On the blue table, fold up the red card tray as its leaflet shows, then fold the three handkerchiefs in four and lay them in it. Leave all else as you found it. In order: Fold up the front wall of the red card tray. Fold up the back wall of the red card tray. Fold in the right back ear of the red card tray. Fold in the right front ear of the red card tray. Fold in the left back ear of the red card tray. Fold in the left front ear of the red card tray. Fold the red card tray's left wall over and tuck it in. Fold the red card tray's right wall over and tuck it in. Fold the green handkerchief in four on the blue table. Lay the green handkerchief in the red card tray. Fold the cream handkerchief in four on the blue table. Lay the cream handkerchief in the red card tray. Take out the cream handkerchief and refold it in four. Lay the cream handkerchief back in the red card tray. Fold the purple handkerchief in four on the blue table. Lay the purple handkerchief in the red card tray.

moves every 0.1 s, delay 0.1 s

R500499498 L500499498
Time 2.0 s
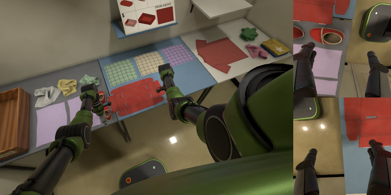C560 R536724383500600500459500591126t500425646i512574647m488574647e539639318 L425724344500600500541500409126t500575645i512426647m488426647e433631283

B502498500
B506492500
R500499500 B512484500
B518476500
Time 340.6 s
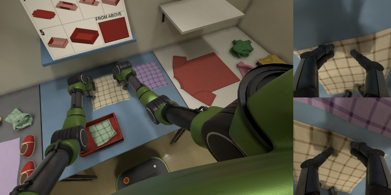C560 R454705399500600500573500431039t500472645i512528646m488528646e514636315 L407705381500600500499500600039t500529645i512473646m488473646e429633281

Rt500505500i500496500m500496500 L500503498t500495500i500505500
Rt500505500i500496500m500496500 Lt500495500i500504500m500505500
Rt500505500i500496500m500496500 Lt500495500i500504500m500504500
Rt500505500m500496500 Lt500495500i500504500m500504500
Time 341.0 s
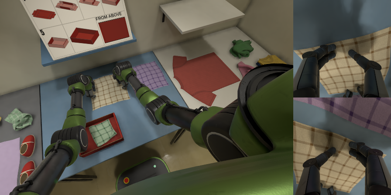C560 R454705399500600500573500431030t500477645i512524646m488524646e514636315 L407705381500600500499500600029t500524645i512477646m488478646e429633281

Rt500505500i500496501m500496501 Lt500495500i500504500m500504500
Rt500505500m500496501 L501504497t500495500i500504500m500504500
Rt500505500i500496501m500496501 Lt500495500i500504501m500504501
Rt500505500i500495500m500495500 Lt500495500i500504501m500504501
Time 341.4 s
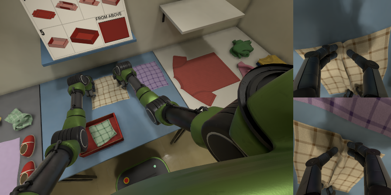C560 R454705399500600500573500431020t500483646i512520647m488519647e514636315 L407705381500600501499499600019t500519646i512482646m488482646e429633281

Rt500505500i500495500m500495500 Lt500495500i500504500m500504500
Rt500505500i500495500m500495500 Lt500494500i500505500m500505500
Rt500505500i500496500m500495500 Lt500494500i500505500m500505500
Rt500505500i500496500m500495500 Lt500494500i500505500m500505500
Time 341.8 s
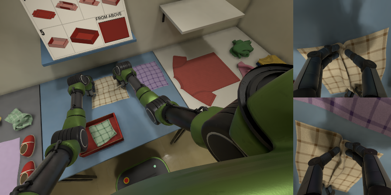C560 R454705399499600500573501431009t500487646i512514646m488513647e514636315 L407705381500600501499499600009t500514646i512487647m488487647e429633281

Rt500506500i500496500m500495500 Lt500494500i500505500m500505500
Ri500496500m500495500 L500504496t500494499i500505500m500505500
Rt500506499i500496500m500495500 Lt500493499i500505500m500505500
R503504498i500496500m500495500 L500504496i500505500m500505500
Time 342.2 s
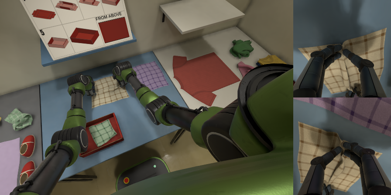C560 R454705399499600501573501431001t500491646i512510646m488508647e514636315 L407705381500600501499499600000t500509646i512492647m488493647e429633280

Rt500501499i500496500m500495500 Lt500499500i500505500m500505500
Ri500495501m500494500 Li500506499m500506499
Ri500495500 Li500506499m500506499
Ri500495500m500499500 Lt500487494i500508496m500508496
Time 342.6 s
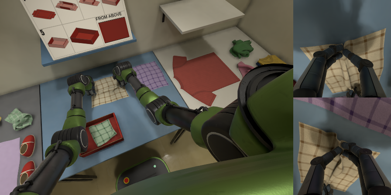C560 R454705399499600500573501431000t500489646i512505647m488504647e514636315 L407705381500600501499499600000t500510646i512496647m488496647e429633281

Rt500506497i500496498m500496498 L500504498t500478489i500514493m500515492
Rt500516492i500489494m500488494 Lt500471483i500519489m500520488
Rt500525486i500483490m500481490 Li500519489
Rt500527485i500481490m500480489
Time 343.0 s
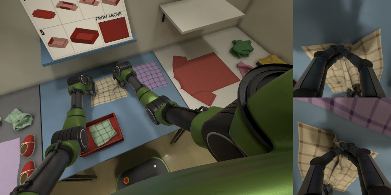C560 R454705399499600500573501431000t500490645i512503646m488503646e514636315 L407705381500600501499499600000t500507645i512497646m488497646e429633281

hold
Ri500482490
L500504497
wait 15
R503502498 L500502496
R504499497 L501499495
R505495494499501498500 L502495492499500500500
R505490491 L503491489
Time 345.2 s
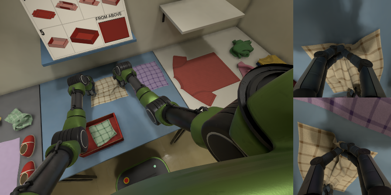C560 R455705398499600500573501431000t500491645i512503646m488502646e515637313 L408705380500600500499500600000t500507645i512497646m488497646e430634279

R506485489500499499500 L505486486499501500500
R507483487 L506484484
R509483485500498500500 L506482483500502500500
R509483485500498499500 L506483482
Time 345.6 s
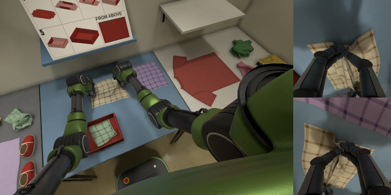C560 R456701394500600500573500432000t500491645i512503646m488502646e517639310 L409701376500600500500500600000t500506645i512497646m488497646e431637275

R508483485500498499500 L507484482
R508483485500498500500 L507484482499501501500
R508484485500498500500 L507484482499502501500
R508483485500498500500 L507483482
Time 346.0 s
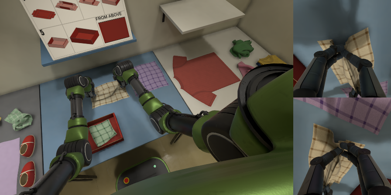C560 R459695389500600500575500434000t500491645i512503646m488502646e520643304 L412695370500600500502500600000t500505644i512497646m488497646e433642267

R508483485 L507483483
R508483485499498499500 L507483483499501500500
R508483485 L506482483
R508482486500498500500 L506482483500502500500
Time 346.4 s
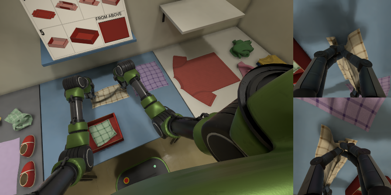C560 R461689384501600500576499436000t500491645i512503646m488502646e522645301 L414689365500600500503500600000t500505644i512497646m488497646e435645263

R508482486500498500500 L506483483
R508482485500498500500 L507483483
R508482485500498500500 L507483483499501500500
R508483485 L507482483499502500500
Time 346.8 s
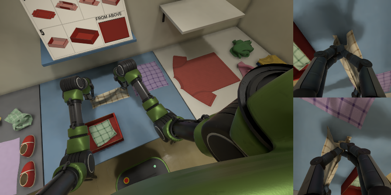C560 R463683379500600500578500437000t500491645i512503646m488502646e524647298 L417683359500600500505500600000t500505644i512497646m488497646e436647259

R508483485500498499500 L507483482
R508483485 L507484482
R508485486499498500500 L507486483500501500500
R507487487 L506488484
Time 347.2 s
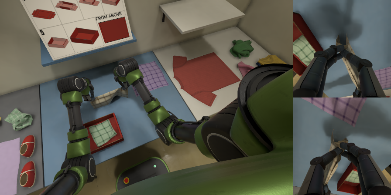C560 R465678375501600500579500439000t500491645i512503646m488502646e526648296 L419678354500600500506500600000t500505644i512497646m488497646e437648256

R506490489500499500500 L505491487500501500500
R505493492 L503493490499501500500
R504496495
hold
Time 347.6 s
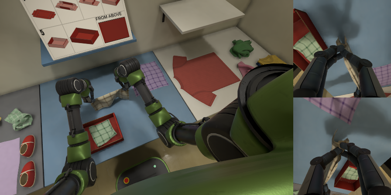C560 R467675371500600500580500440000t500491645i512503646m488502646e527649294 L421675350500600500508500600000t500505644i512497646m488497646e438649254

L500499498
hold
hold
hold
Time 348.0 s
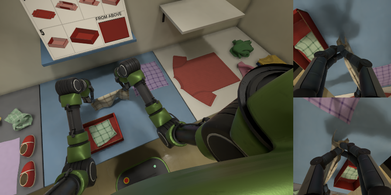C560 R467674370500600500580500440000t500491645i512503646m488502646e527649293 L421674350500600499508501600000t500505644i512497646m488497646e438649254

hold
hold
hold
hold
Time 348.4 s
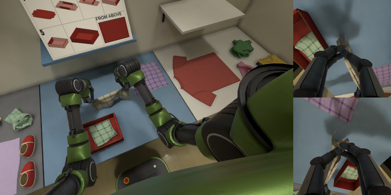C560 R467674370500600500580500440000t500491645i512503646m488502646e527649294 L421674350500600499508501600000t500505644i512497646m488497646e438649254

hold
hold
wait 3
B498495500
B494483500
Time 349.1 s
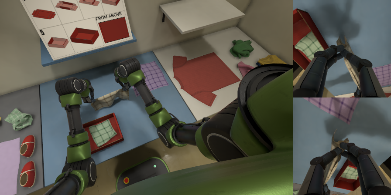C560 R467674370500600500580500440000t500491645i512503646m488502646e528649294 L421674350500600499508501600000t500505644i512497646m488497646e438649254

R503499500500500500500 B490469500
B486457500
B482449500
B481446500
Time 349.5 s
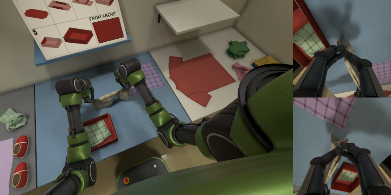C560 R468674371501600500580499440000t500491645i512503646m488502646e530649294 L423675350501600499508501600000t500505644i512497646m488497646e440649254

R502499499 B483450500
B486458500
B489469500
B494483500
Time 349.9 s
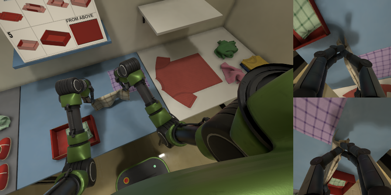C560 R466674370500600500580500440000t500491645i512503646m488502646e526649294 L420674350499600499508501600000t500505644i512497646m488497646e437649254

hold
hold
hold
hold
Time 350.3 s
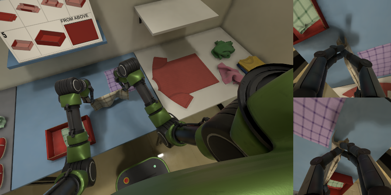C560 R467674371501600500580499440000t500491645i512503646m488502646e527649294 L421675350500600499508501600000t500505644i512497646m488498646e438649254

hold
hold
hold
hold
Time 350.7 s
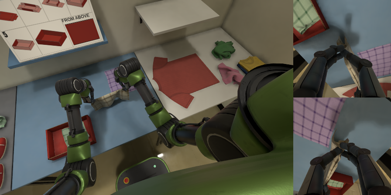C560 R467674370500600500580500440000t500491645i512503646m488502646e527649294 L421674350500600499508501600000t500505644i512497646m488498646e437649254

hold
hold
hold
hold
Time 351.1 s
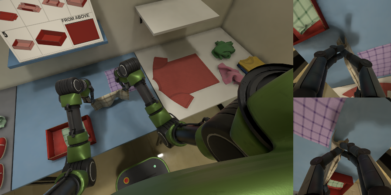C560 R467674370500600500580499440000t500491645i512503646m488502646e527649294 L421674350500600499508501600000t500505644i512497646m488498646e438649254

R501499499 L501499499
hold
hold
hold
